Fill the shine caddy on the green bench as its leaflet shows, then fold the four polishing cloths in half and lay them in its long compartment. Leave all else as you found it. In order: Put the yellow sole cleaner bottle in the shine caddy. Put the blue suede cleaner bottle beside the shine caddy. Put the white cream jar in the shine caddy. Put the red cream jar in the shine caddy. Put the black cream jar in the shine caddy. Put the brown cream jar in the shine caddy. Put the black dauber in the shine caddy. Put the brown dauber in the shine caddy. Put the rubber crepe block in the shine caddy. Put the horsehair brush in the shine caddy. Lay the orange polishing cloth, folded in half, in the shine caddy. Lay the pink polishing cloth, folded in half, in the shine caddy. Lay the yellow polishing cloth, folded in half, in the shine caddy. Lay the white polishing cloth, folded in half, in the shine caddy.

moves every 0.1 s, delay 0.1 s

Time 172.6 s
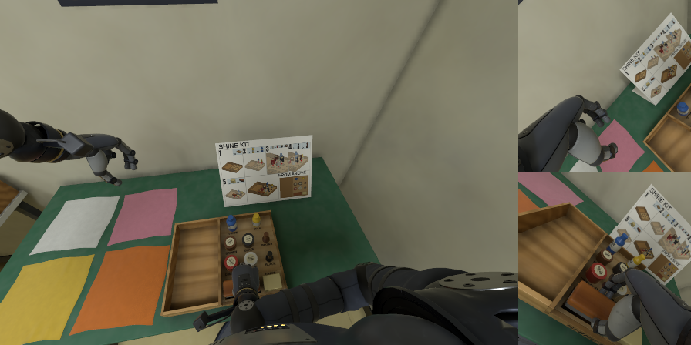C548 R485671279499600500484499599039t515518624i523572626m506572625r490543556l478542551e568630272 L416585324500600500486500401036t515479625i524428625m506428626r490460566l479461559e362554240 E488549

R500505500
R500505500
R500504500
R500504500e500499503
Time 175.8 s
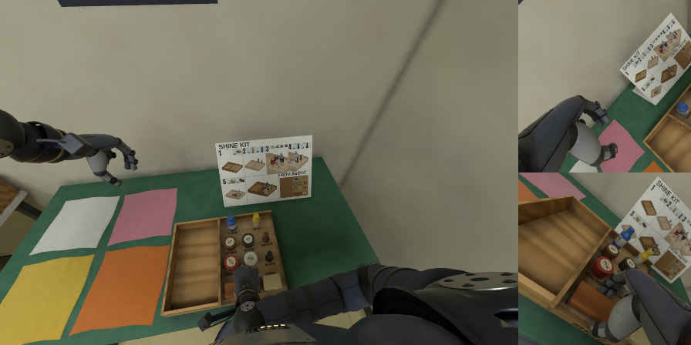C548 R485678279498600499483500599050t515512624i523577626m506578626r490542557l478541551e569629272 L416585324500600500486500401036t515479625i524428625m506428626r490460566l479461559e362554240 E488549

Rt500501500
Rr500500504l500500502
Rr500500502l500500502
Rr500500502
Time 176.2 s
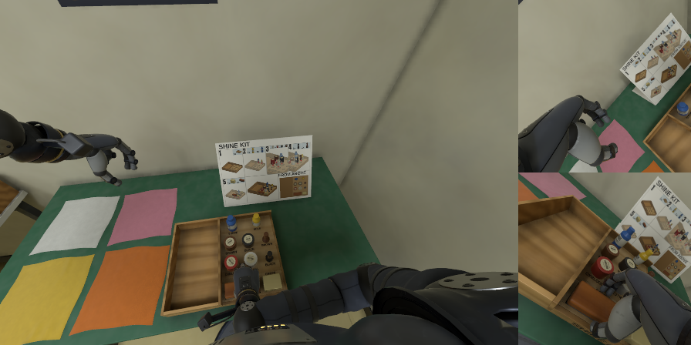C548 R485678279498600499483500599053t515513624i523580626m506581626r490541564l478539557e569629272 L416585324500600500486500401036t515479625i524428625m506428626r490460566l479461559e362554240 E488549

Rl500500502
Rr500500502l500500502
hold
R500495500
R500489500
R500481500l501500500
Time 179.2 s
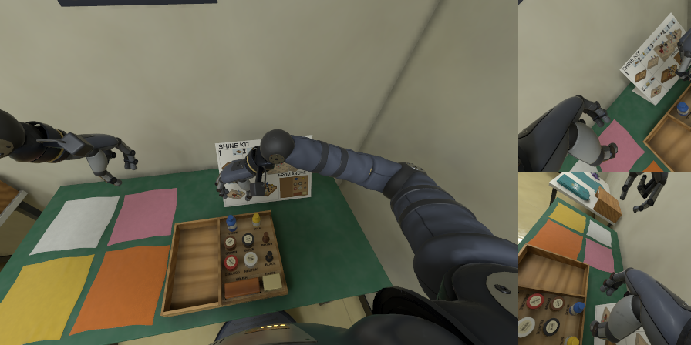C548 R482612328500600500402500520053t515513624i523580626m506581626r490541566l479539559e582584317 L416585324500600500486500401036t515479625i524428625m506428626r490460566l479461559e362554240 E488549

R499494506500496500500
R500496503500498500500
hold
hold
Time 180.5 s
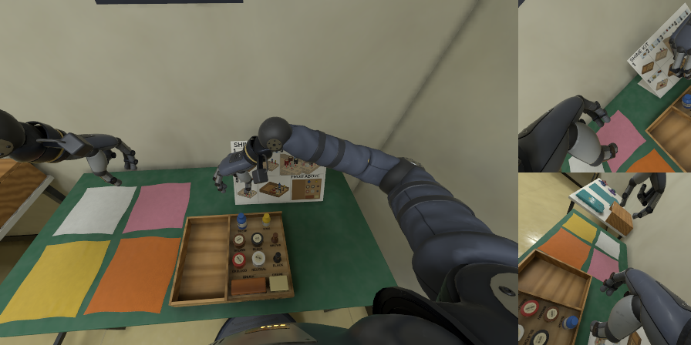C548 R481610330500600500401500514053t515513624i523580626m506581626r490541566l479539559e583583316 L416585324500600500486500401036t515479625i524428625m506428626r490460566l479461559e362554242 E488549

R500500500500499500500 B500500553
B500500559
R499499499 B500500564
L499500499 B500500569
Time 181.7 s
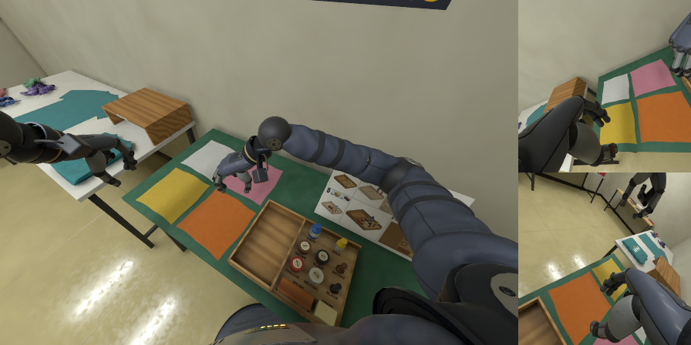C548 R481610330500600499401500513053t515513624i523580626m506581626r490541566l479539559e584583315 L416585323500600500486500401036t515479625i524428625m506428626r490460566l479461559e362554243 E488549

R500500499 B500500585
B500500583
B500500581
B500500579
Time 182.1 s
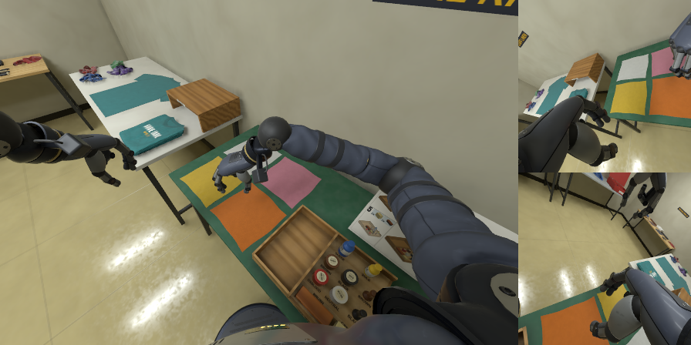C548 R481610330500600500401500513053t515513624i523580626m506581626r490541566l479539559e584583315 L416585323500600500486500401036t515479625i524428625m506428626r490460566l479461559e362554243 E488549

B500500577
B500500573
B500500569
L501500500 B500500564
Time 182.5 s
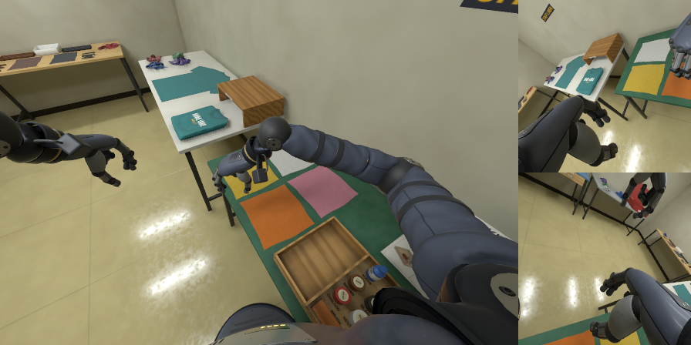C548 R481610330500600500401500513053t515513624i523580626m506581626r490541566l479539559e581583318 L416585323500600500486500401036t515479625i524428625m506428626r490460566l479461559e362554239 E488549

B500500559
B500500553
B500500547
B500500541
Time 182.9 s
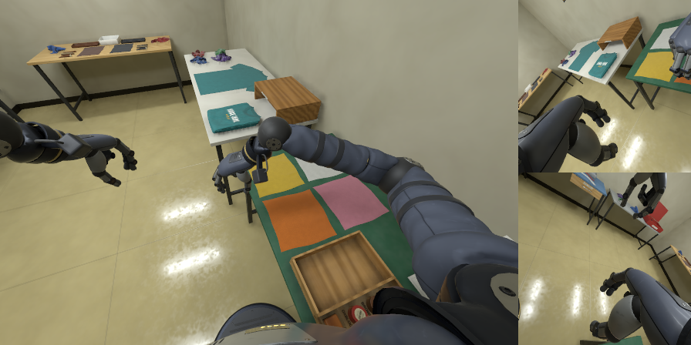C548 R481610330500600500401500513053t515513624i523580626m506581626r490541566l479539559e581583318 L416585323500600500486500401036t515479625i524428625m506428626r490460566l479461559e362554239 E488549

R501500500 B500500535
L501500501 B500500528
B500500521
R502500501 B500500513
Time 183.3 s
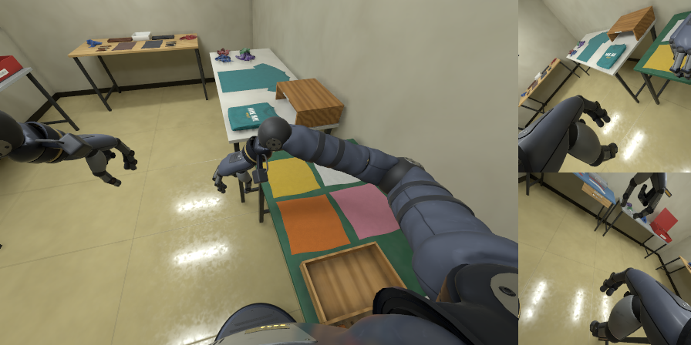C548 R481610330500600500401500513053t515513624i523580626m506581626r490541566l479539559e581583318 L416585324500600500486500401036t515479625i524428625m506428626r490460566l479461559e362554239 E488549

L502500500 B500500506
B503500502
B508500500
B516500500
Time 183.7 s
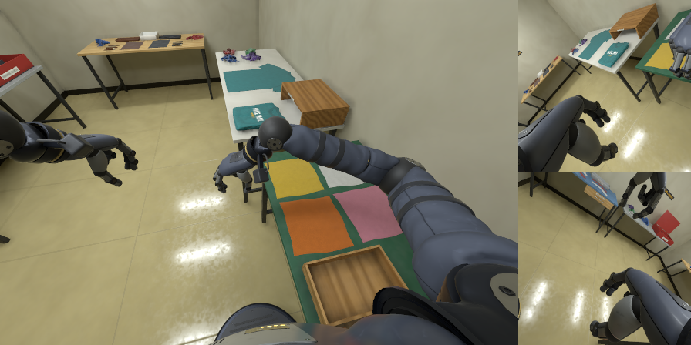C548 R481610330500600500401500513053t515513624i523580626m506581626r490541566l479539559e581583318 L416585324500600500486500401036t515479625i524428625m506428626r490460566l479461559e361555240 E488549

R499501502500501500500 L499501503 B524500500
R499501503 B532500500
L499501504 B538500500
B545500500
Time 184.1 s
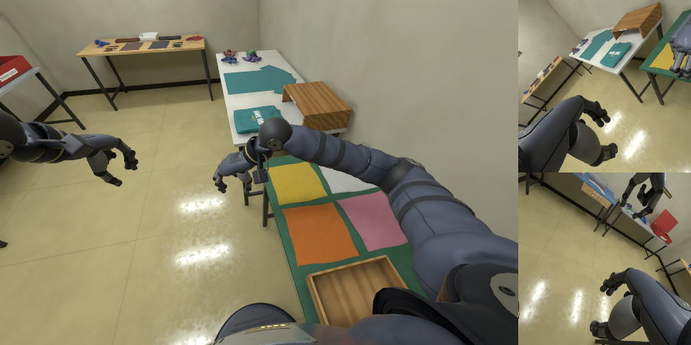C548 R481610330500600500401500514053t515513624i523580626m506581626r490541566l479539559e581583318 L416585324500600500486500401036t515479625i524428625m506428626r490460566l479461559e362555240 E488549

B551500500
B556500500
B560500500
B564500501
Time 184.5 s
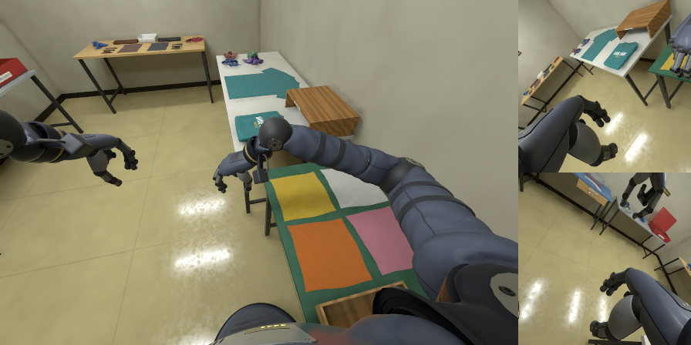C548 R481610330500600500401500514053t515513624i523580626m506581626r490541566l479539559e581583318 L416585324500600500486500401036t515479625i524428625m506428626r490460566l479461559e361555240 E488549

B567500501
B570500501
B572500500
B572500500
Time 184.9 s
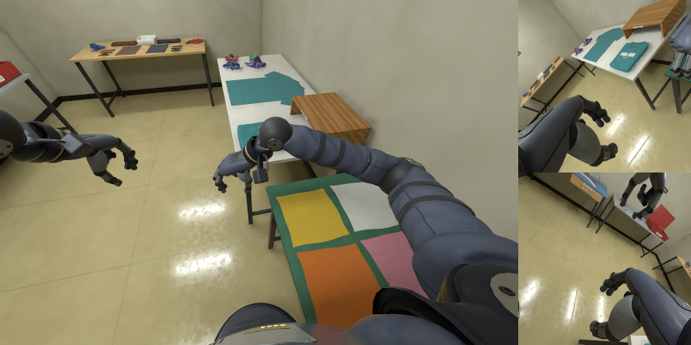C548 R481610330500600500401500514053t515513624i523580626m506581626r490541566l479539559e581583318 L416585324500600500486500401036t515479625i524428625m506428626r490460566l479461559e362554240 E488549

B571500500
B570500501
B569500501
B566500501
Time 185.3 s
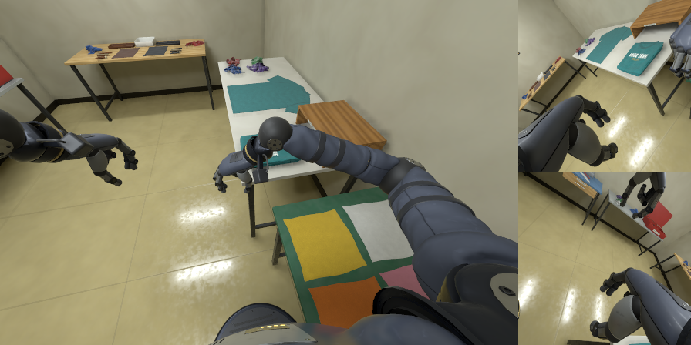C548 R481610330500600500401500514053t515513624i523580626m506581626r490541566l479539559e581583317 L416585324500600500486500401036t515479625i524428625m506428626r490460566l479461559e362554240 E488549

B562500500
B558500500
B553500500
B547500500
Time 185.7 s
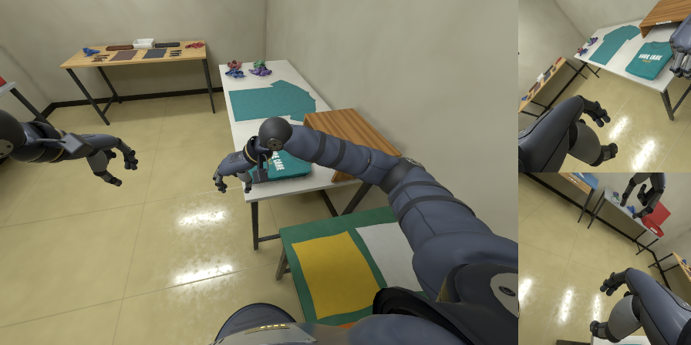C549 R481610330500600500401500514053t515513624i523580626m506581626r490541566l479539559e582583314 L416585324500600499486499401036t515479625i524428625m506428626r490460566l479461559e362554236 E488549

B541500500
B534500501
B527500501
B520500500
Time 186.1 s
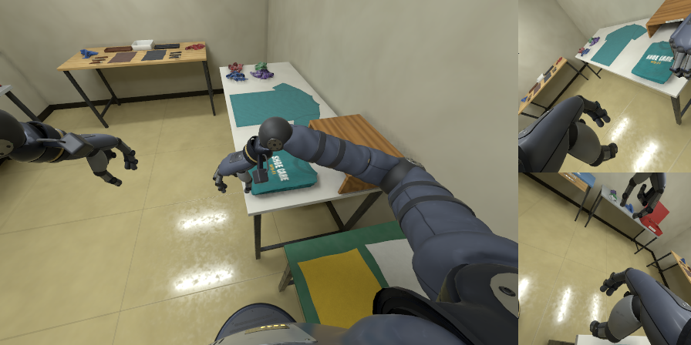C549 R481610330500600500401500514053t515513624i523580626m506581626r490541566l479539559e581583317 L416585323500600499486499401036t515479625i524428625m506428626r490460566l479461559e362554239 E488549

B512500500
hold
B500500497
B500500491
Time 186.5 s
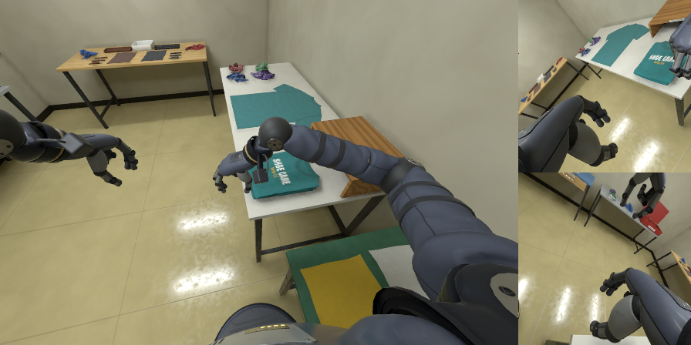C548 R481610330500600500401500514053t515513624i523580626m506581626r490541566l479539559e581583317 L416585324500600499486499401036t515479625i524428625m506428626r490460566l479461559e362554239 E488549

B500500485
B500500479
R501501502 B500500474
L501500501 B500500468
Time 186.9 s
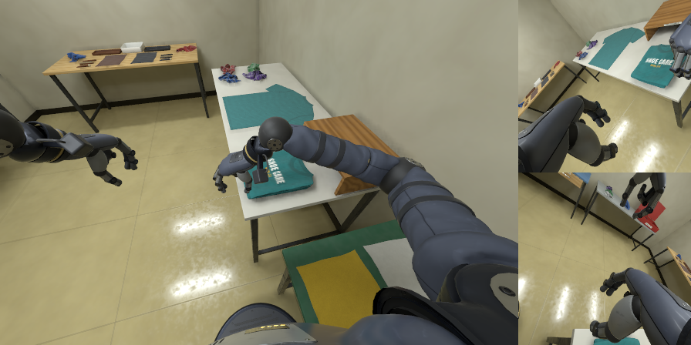C548 R481610330500600500401500514053t515513624i523580626m506581626r490541566l479539559e580583318 L416585324500600500486500401036t515479625i524428625m506428626r490460566l479461559e362554238 E488549

B500500464
B500500458
R501500500 B500500454
L501500501 B500500449
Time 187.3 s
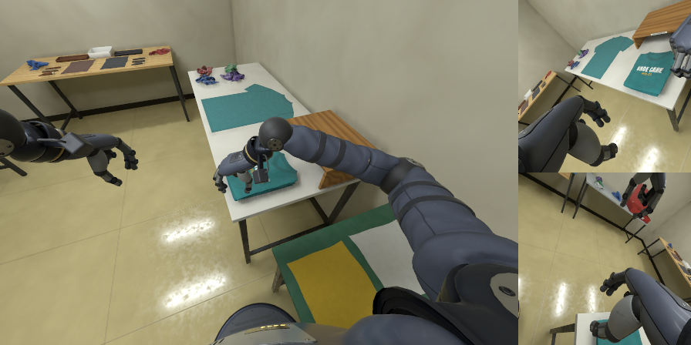C548 R481610330500600500401500514053t515513624i523580626m506581626r490541566l479539559e580583319 L416585324500600500486500401036t515479625i524428625m506428626r490460566l479461559e361555238 E488549

B500500444
B500500440
B500500436
B500500432
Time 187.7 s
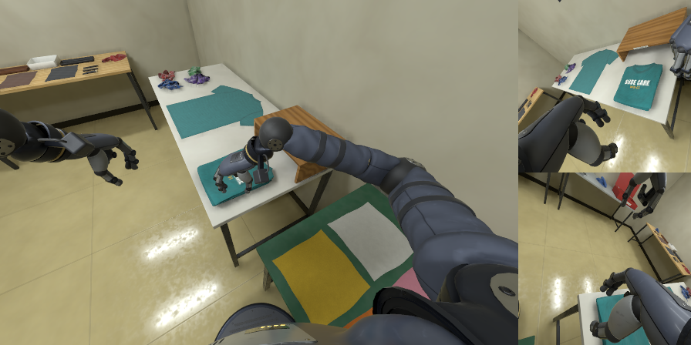C548 R482610330500600500401500514053t515513624i523580626m506581626r490541566l479539559e579583319 L416585324500600500486500401036t515479625i524428625m506428626r490460566l479461559e361554237 E488549

R501500500 B500500428
L501500500 B500500426
B500500423
B500500420
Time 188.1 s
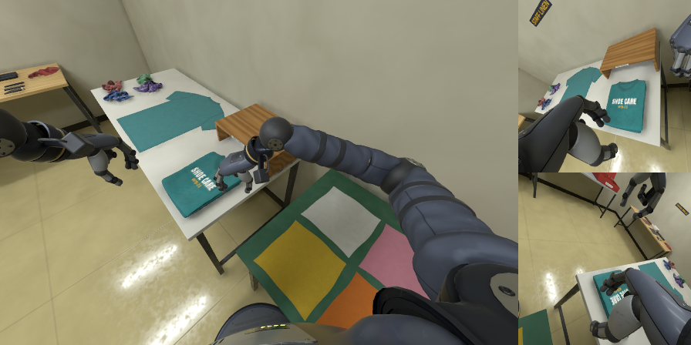C548 R482610330500600500401500514053t515513624i523580626m506581626r490541566l479539559e579583320 L416585324500600500486500401036t515479625i524428625m506428626r490460566l479461559e361554236 E488549

B500500418
R501499499 B500500417
B500500415
B500500413
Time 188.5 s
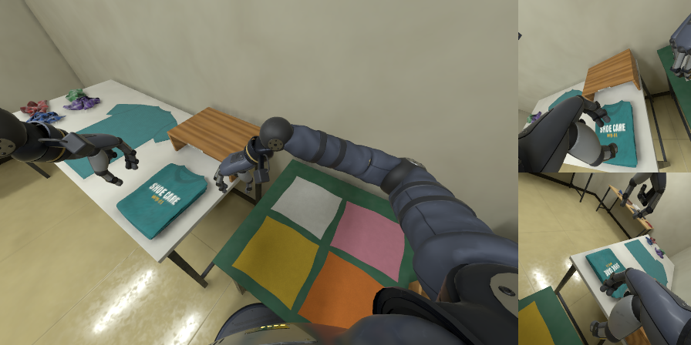C548 R482610330500600500401500514053t515513624i523580626m506581626r490541566l479539559e578583320 L416585324500600500486499401036t515479625i524428625m506428626r490460566l479461559e361555236 E488549

B500500413
B500500413
B500500413
B500500413
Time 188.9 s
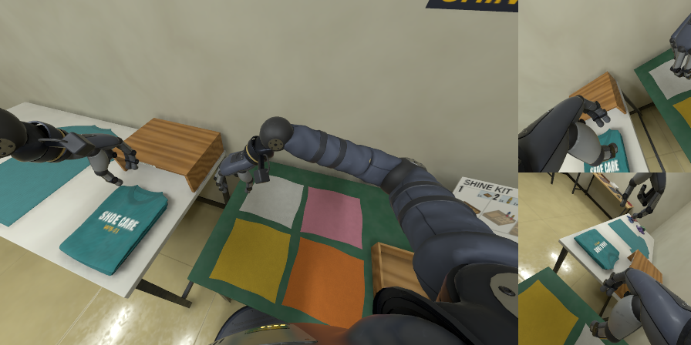C548 R482610330500600500401500514053t515513624i523580626m506581626r490541566l479539559e578583320 L416585324500600499486499401036t515479625i524428625m506428626r490460566l479461559e361555235 E488549

B500500414
B500500415
B500500417
B500500419
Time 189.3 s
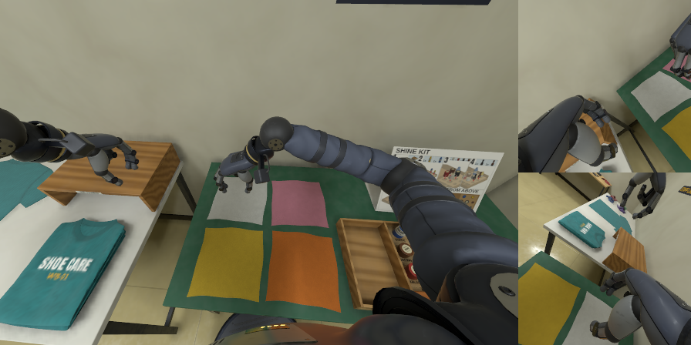C548 R482610330500600500401500514053t515513624i523580626m506581626r490541566l479539559e579583320 L416585324500600499486499401036t515479625i524428625m506428626r490460566l479461559e361555236 E488549

B500500421
B500500423
B500500427
B500500431
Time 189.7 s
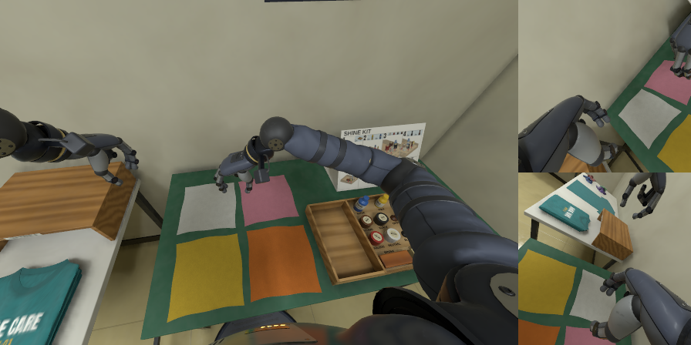C548 R482610330500600500401500514053t515513624i523580626m506581626r490541566l479539559e582583317 L416585324500600499486499401036t515479625i524428625m506428626r490460566l479461559e362555240 E488549

B500500434
B500500438
B500500442
R499500500 B500500447
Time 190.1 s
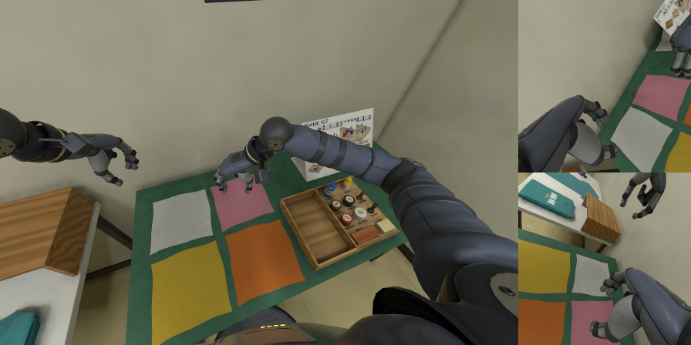C548 R482610330500600500401500514053t515513624i523580626m506581626r490541566l479539559e582583317 L416585324500600500486499401036t515479625i524428625m506428626r490460566l479461559e362555240 E488549

B500500451
L499500499 B500500456
B500500461
B500500466
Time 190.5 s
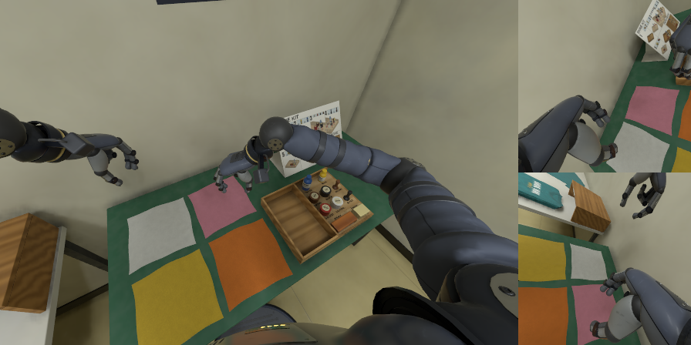C548 R482610330500600500401500514053t515513624i523580626m506581626r490541566l479539559e580583318 L416585324500600500486499401036t515479625i524428625m506428626r490460566l479461559e361555238 E488549

B500500472
B500500477
R499500499 B500500483
L499500499 B500500488
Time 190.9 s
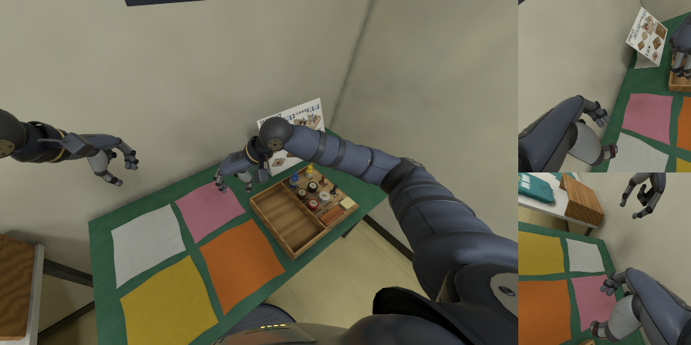C548 R482610330500600500401500514053t515513624i523580626m506581626r490541566l479539559e581583317 L416585324500600500486500401036t515479625i524428625m506428626r490460566l479461559e361555240 E488549

hold
hold
hold
B500500500 E503502
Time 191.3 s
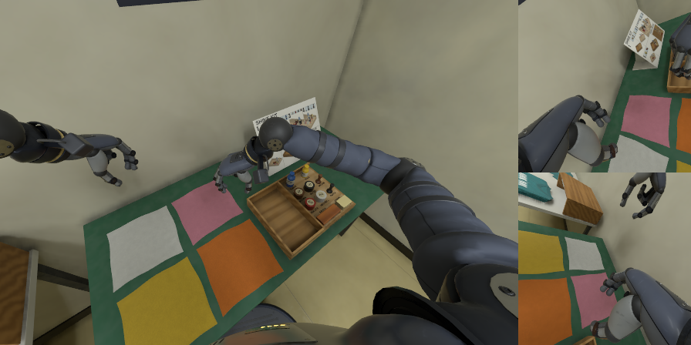C548 R481610330500600500401500514053t515513624i523580626m506581626r490541566l479539559e581583318 L416585324500600500486500401036t515479625i524428625m506428626r490460566l479461559e362555240 E488549

E516514
E532530
E540538
E531530
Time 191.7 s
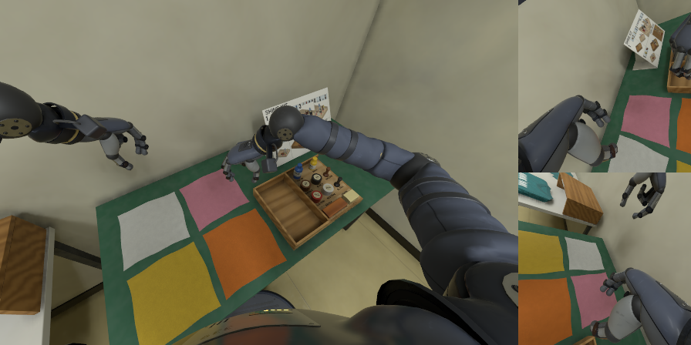C552 R489609332500600500402500522053t515513624i523580626m506581626r490541566l479539559e588582312 L424584331500600500479500402036t515479625i524428625m506428626r490460566l479461559e363553251 E492553

hold
hold
hold
hold
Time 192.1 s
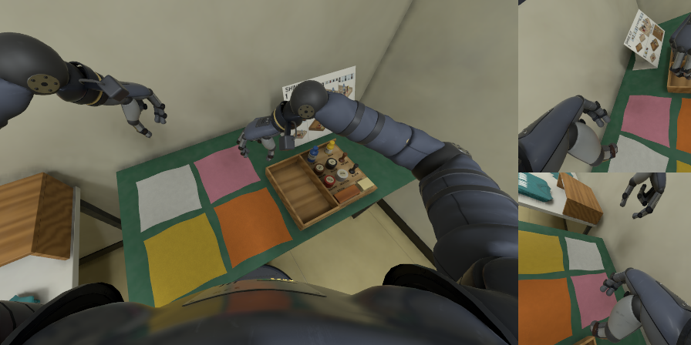C557 R498607334500600500405500530053t515513624i523580626m506581626r490541566l479539559e594580305 L432582338500600500470500404036t515479625i524428625m506428626r490460566l479461559e365552264 E497557

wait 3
Lt500503500i500495501m500498500r500500501
Lt499513501i499485502m500490501r500502512l500501504
Lt500525500i498474500m499478501r499493537l500499526
Lt500528498i498474498m498472500r497459553l497476546
Lt500521497i498484498m498477498r498435541l492441539
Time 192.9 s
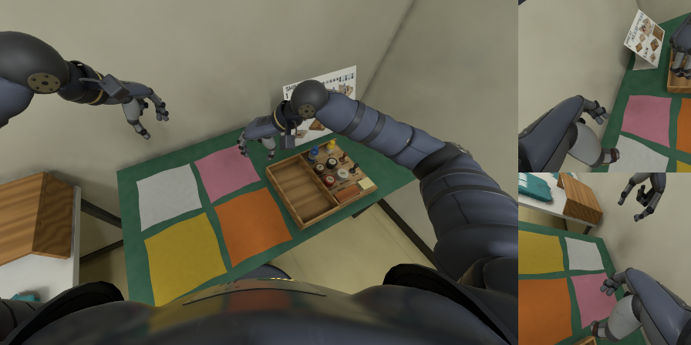C557 R498607334500600500405500530053t515513624i523580626m506581626r490541566l479539559e594580305 L432582338500600500470500404062t515491626i523412627m506417627r490462582l479463568e365552264 E497557

Lt500511498i499492498m499487498r499450518l491438515
Lr500476501l496460496
Lr500488498
Lr500491498l501495498
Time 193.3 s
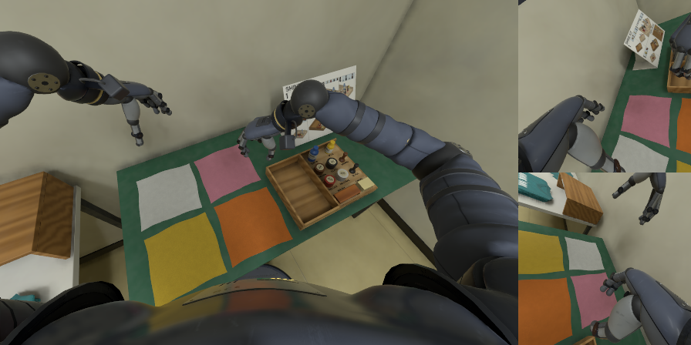C557 R498607334500600500405500530053t515513624i523580626m506581626r490541566l479539559e594580305 L432582338500600500470500404096t515512623i521396625m504394625r488401623l471398604e365552264 E497557

Rt500497501i500504501m500501500r500499501
Rt500490501i499512501m499507500r500496511l501498505
Rt500482500i498517500m499516500r498511540l500500526
Rt500479498i498520498m498522500r495539553l497523546
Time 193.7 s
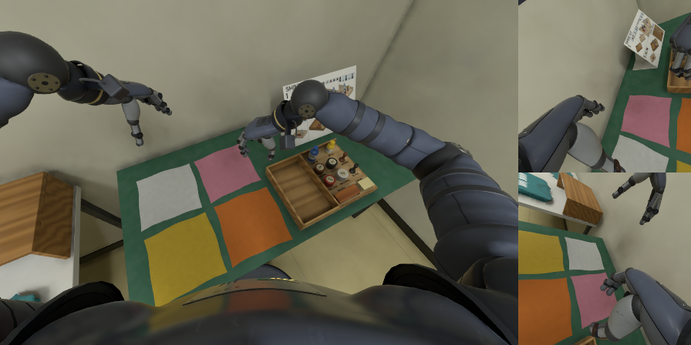C557 R498607334500600500405500530060t515509625i523585627m506583626r490539570l479539561e594580305 L432582338500600500470500404096t515512623i521396625m504394625r488393622l472397603e365552264 E497557

Rm498518499r497565540l492558539
Ri499507498r500549516l492557518
Rr502525500l497536498
Rr501512497l500515494
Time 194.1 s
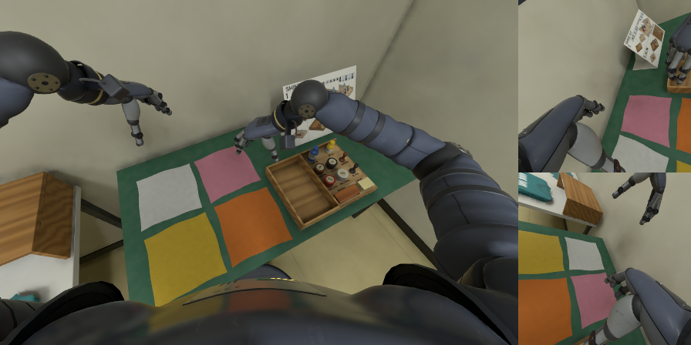C557 R498607334500600500405500530096t515489623i521605624m504606625r487597624l472592608e594580305 L432582338500600500470500404096t515512623i521396625m504394625r488393622l472397603e365552264 E497557

Rl500509495
hold
Rr500502500
hold
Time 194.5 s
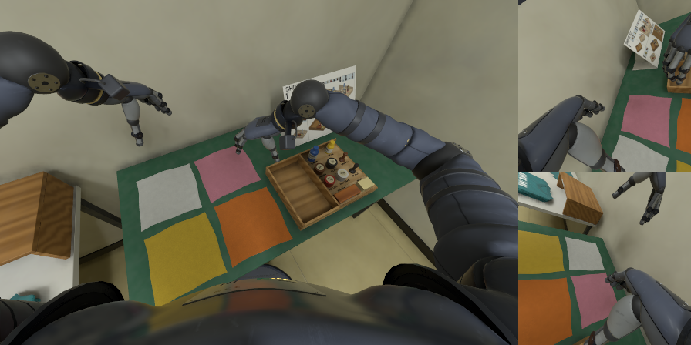C557 R498607334500600500405500530096t515488623i521606624m504606625r488607621l472604602e594580305 L432582338500600500470500404096t515512623i521396625m504394625r488393622l472397603e365552264 E497557

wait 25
R500501497500499500500t500504501i500497501m500498500r500498500l500499501 L503502499500502500500t500495501i500501500m500502500r500502500l500502501
R500501494500497500500t500514501i500486501m500490500r500490500l500493504 L507505498500503500500t500486501i500509500m500510500r500510500l500508504
R501502490500496500500t500515501i500484501m500488500r500488500l501492505 L511508497500505500500t500484501i500510500m500512500r500512500l500510505
R501503487500495500500t500512500i500488500m500488500r500488500 L515509497500507500500t500487500i500509499m500512500r500512500l500511504
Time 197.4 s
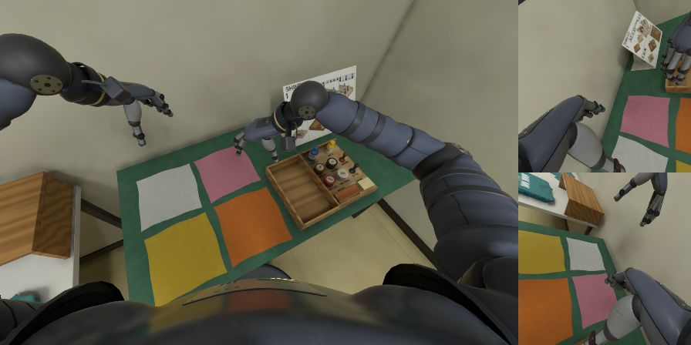C557 R498608332500600500404500527086t515497625i521596626m504600625r488600622l472600604e595581305 L434584337500600500468500405086t515503624i521403626m504400625r488400622l472404606e365552265 E497557

R501504484500493500500t500511500i500489500m500488500r500488500l501492503 L519512496500509500500t500488500i500510499m500512500r500512500l500510502
R502504481500492500500t500505500i500495500m500488500r500488500l500489503 L522515495500511500500t500494500i500510500m500512500r500512500
R502505477500490501500t500506500i500495500m500495500r500495500l500494502 L525518494501513500500t500495500i500506500m500505500r500505500l500503500
R501506474500489501500m500495500r500496500l499498500 L529520493501514499500i500504500m500505500r500504500
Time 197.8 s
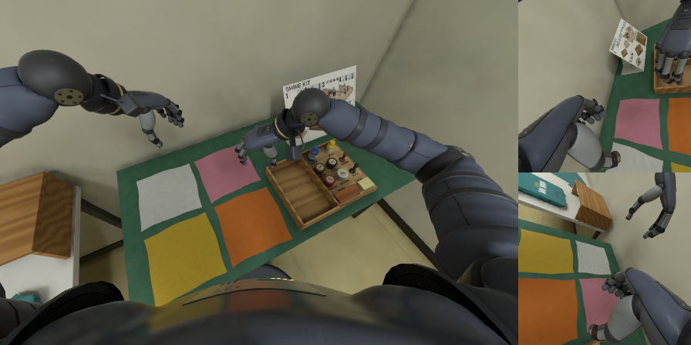C557 R498609324500600500401500517060t515509625i521584625m504585625r488585622l473585610e597582302 L443589336499600500454499411059t515490624i521416625m504415625r488415622l472415609e367555268 E497557

R501507473500489500500t500504500i500497500m500501500l499500499 L530520493500514499500t500496500m500499500
R502507473499488500500t500501500i500499500m500498500l499504499 L530521493500515500500t500499500m500502500
R502507473499488500500t500504500i500497500l499502498 L530521493500515500500t500497500i500502500
R501506474500489500500t500499500i501500500m500498500 L530521493500515499500t500501500i501500500m500502500
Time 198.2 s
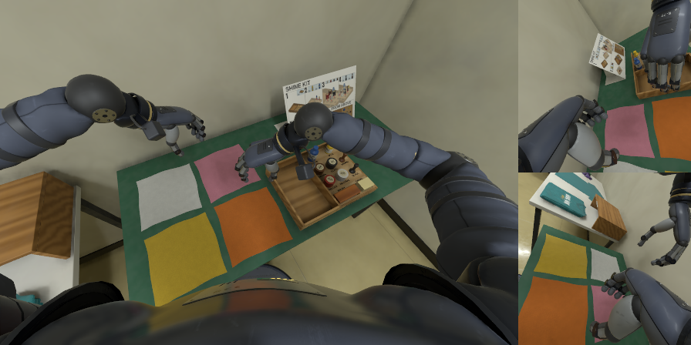C557 R499612313499600500400499500055t515512625i521582625m504583625r488583622l473584611e599584300 L455598333500600500436500423054t515487624i521418625m504417625r488417622l472416609e371560275 E497557

R501506473500489500500i500501500l500498499 L530521493500514499500e511509516
R501506473500488500500l500501500 L530520493501514499500i500499500
R501506473500488501500l500501500 L530520493501515500500
R501506474500489501500 L529521493500515500500
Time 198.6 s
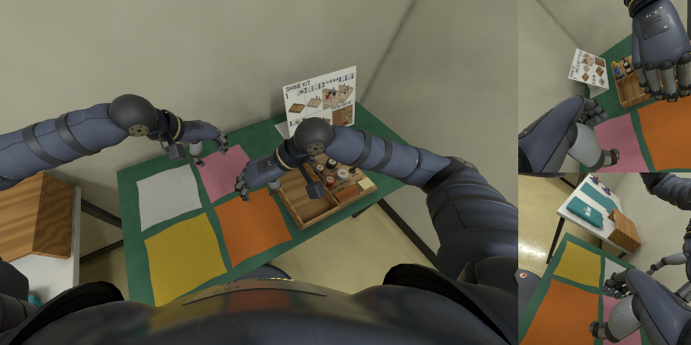C557 R499615303499600500401499485055t515512624i521582625m504582625r488583622l473584609e599586299 L467606330501600501423501437054t515488624i521418625m504418625r488417622l472416609e375563281 E497557

R502506476499490500500 L527518494500513499500
R501505479499491500500 L523516495500511499500
R500504483500492500500 L519513496500509500500
R500503486500494500500 L515511496500508500500
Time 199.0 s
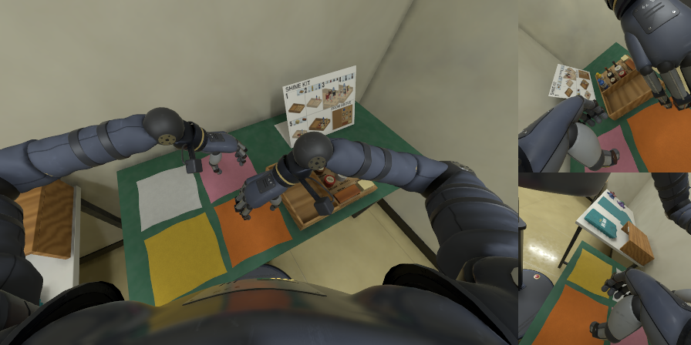C557 R500617292499600499405498470055t515512624i521582625m504582625r488583622l472585609e599588298 L478614327501600501411501453054t515488624i521418625m504418625r488417622l472416609e382569287 E497557

R501503489500496500500 L512508497501506500500
R501502492500497500500 L508506498501504500500
R500501496500498500500 L504503499
hold
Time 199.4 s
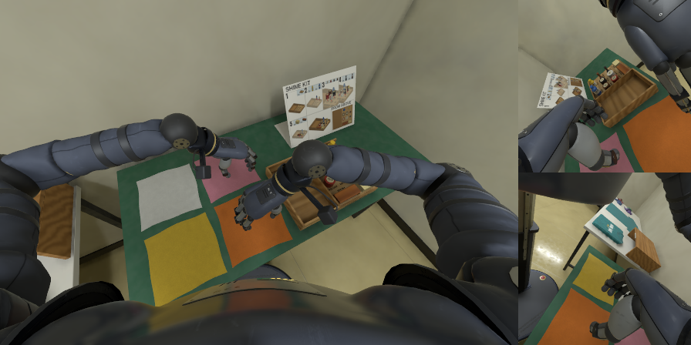C557 R500618288499600500407499463055t515512624i521582625m504582625r488583622l472585609e599589297 L484618326501600501407501462054t515488624i521418625m504418625r488417622l472416609e385571290 E497557

L500500500
hold
hold
R501502500e501501501 L500502500e499500501
R500507500e501506501 L500507500e499505501
